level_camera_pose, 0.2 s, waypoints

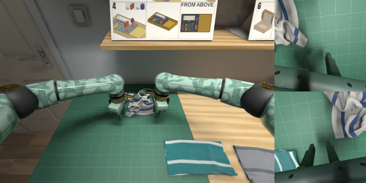R 99 507 375, -6 100 -2, -10 2 99, 30. L -81 509 361, 6 100 -4, -32 -2 -95, 30. Base. Head 0 43. Camera 1369, 0 68 73, 100 0 0
R525627344494600498490502599030 L480627340506600496468498405030 B500500500 E500500

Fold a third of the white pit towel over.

R524629352494600499487500599030 L482630349505600497461499408030
